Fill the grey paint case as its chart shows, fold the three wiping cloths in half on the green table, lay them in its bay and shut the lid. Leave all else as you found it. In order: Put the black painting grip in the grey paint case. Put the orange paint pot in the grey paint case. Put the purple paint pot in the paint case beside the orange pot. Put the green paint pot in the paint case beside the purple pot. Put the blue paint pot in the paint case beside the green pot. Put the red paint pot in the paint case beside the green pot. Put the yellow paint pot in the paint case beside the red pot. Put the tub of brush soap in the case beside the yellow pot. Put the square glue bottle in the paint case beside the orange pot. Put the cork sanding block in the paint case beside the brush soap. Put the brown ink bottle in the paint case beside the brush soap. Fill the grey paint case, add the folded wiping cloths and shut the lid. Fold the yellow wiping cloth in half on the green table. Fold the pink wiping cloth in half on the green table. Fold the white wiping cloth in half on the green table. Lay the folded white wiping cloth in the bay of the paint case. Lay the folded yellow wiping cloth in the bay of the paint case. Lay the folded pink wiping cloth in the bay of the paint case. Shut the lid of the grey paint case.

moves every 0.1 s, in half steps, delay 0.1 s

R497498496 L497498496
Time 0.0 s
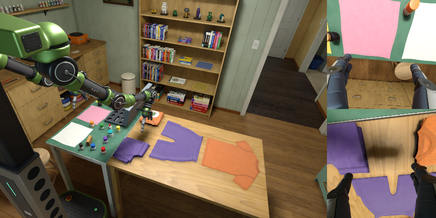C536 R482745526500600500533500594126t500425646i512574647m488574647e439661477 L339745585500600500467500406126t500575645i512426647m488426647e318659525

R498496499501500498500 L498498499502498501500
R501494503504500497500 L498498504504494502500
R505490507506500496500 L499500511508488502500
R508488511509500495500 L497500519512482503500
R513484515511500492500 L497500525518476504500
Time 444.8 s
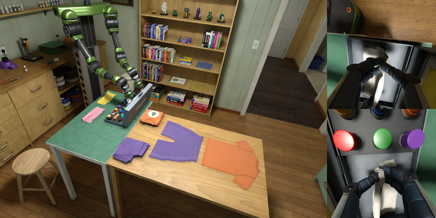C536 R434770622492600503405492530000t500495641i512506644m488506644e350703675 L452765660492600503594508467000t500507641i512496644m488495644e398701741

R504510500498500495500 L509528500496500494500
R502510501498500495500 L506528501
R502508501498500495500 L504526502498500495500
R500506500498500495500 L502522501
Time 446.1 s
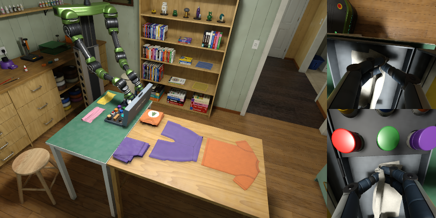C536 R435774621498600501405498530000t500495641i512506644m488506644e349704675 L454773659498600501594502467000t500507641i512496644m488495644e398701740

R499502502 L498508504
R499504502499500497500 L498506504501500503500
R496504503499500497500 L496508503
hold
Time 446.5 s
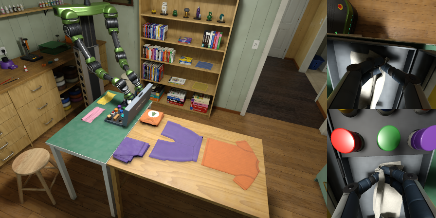C536 R435774621499600500405499530000t500495641i512506644m488506644e349704675 L454774659498600501594503467000t500507641i512496644m488495644e399700740

hold
L499500502
R499498502
hold
hold
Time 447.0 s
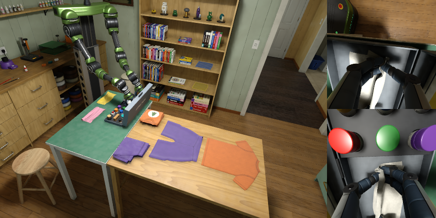C536 R435775621500600500405500530000t500495641i512506644m488506644e348705676 L454775659497600501594504467000t500507641i512496644m488495644e399700739

R504498502t500515492m500487494 L495498502
R507498499t500507496i500494497m500495497 L489496504t500494497i500502498m500504498
R510498498t500490502i500510501m500510501 L487496505t500514503i500483503m500484502
R510496498t500478504i500520502m500521502 L487496505t500527504i500476503m500474503
R509496500t500476505i500522503m500522503 L488498505t500530504i500471503m500472503
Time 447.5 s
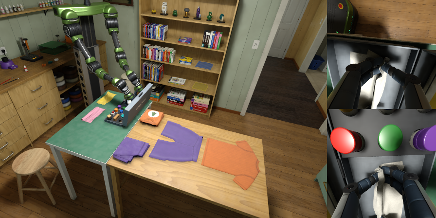C536 R436775621500600500404499530000t500493641i512508644m488507644e349704675 L453775659497600501594503467000t500509642i512493644m488493644e398701740

R507496499t500485503i500514502m500514502 L489498504t500519502i500478501m500480501
R507498499 L491500505t500509500i500484500m500488500
R507498499t500499500 L491500505499500497500t500505500i500489499m500495500
L491500505i500498500m500499500
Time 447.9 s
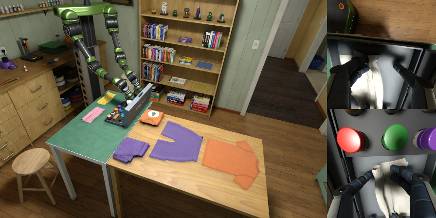C536 R437775621500600500404500530039t500471646i512528647m488527647e351703674 L451775660497600501594503467055t500536646i512464647m488465647e397702741

R504498500 L489500504i500503500
L488500505
L488500505t500499500i500504500
L488500505t500498500
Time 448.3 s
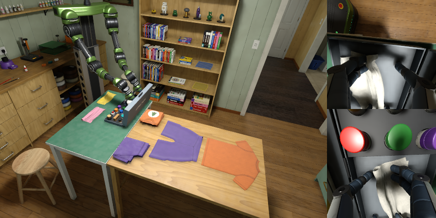C536 R438775620500600500404500530040t500471646i512528647m488528647e352702674 L451775660498600501594502467059t500539646i512462646m488464647e396703742

L489500504
L489500504t500498500
L489500504
hold
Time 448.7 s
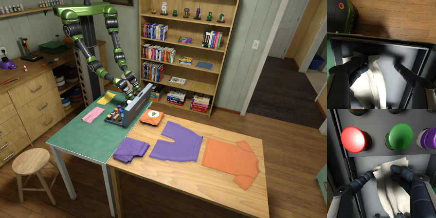C536 R438775620500600500404500530040t500471646i512528647m488528647e352702674 L449775660498600501594502467056t500538646i512465646m488464647e395704743

hold
Lt500499500i500499501
hold
Lt500499500
hold
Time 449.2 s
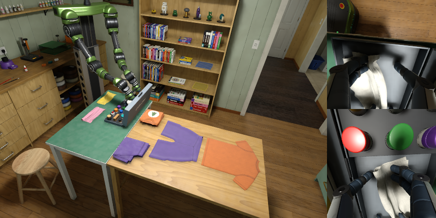C536 R438775620500600500404500530040t500471646i512528647m488528647e352702674 L448775660498600501594502467055t500537646i512465647m488464647e395704743

Li500498500
Lt500501500
hold
Li500498500
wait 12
Li500500501
hold
hold
hold
R499494502 L501498503
R499492502 L501496503i500499500
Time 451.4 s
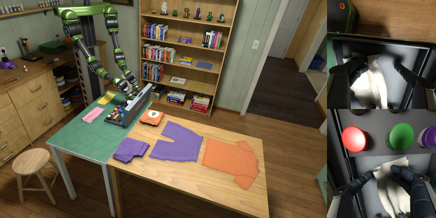C536 R438775620500600500404500530040t500471646i512528647m488528647e352702674 L448775660498600501594502467056t500537646i512464647m488464647e395704743

R499488502 L498492504
R496486503 L498488504
R494484504 L496482505i500500499
R493480505 L494480504
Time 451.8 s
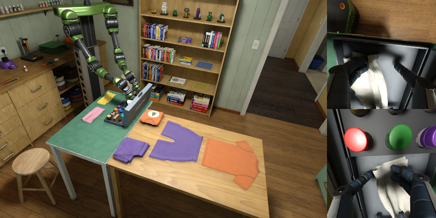C536 R438774620500600500405500530040t500471646i512528647m488528647e351702674 L448774661498600501594502467057t500537646i512463647m488464647e395705743

R490478506 L491476505
R488476505 L491474505
R486478506 L490474506
R486478506 L488476505
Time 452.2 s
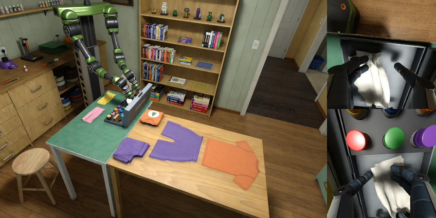C536 R437770621500600500404500530040t500471646i512528647m488528647e350703675 L447771661498600501594502467057t500537646i512464646m488464647e394706744

R488480505 L488478505
R490482506 L491482505
L494486504
R496492503
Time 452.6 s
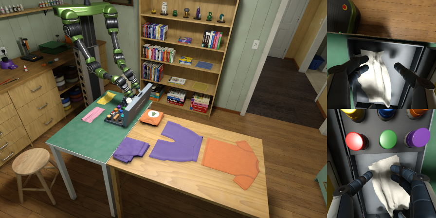C536 R435768621500600500404500530040t500471646i512528647m488528647e348705676 L445768661498600501594502467057t500537646i512464646m488464647e393707745

hold
hold
hold
R496498503t500505500i500495500m500496500 L496498505500496500500t500496500i500504501m500504500
R496500505499498497500m500495500 L495500506499492502500t500488500i500512501m500512500
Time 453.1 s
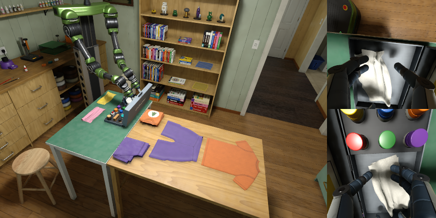C536 R435767621500600500405500530039t500471646i512528647m488528647e347705676 L445767661498600501594502467056t500537646i512464646m488464647e393707745

R494502504499496497500t500505500i500495500m500495500 L491502509501488503500t500488500i500512500m500512500
R491502505498494495500t500506500i500495500m500495500 L490502511501484503500t500497499i500503499m500503499
R491504505i500495500m500495500 L488502512501482503500t500487496i500510497m500510497
R491504505498494495500t500503499i500497499m500497499 L486502511500482504500t500497499i500503499m500503499
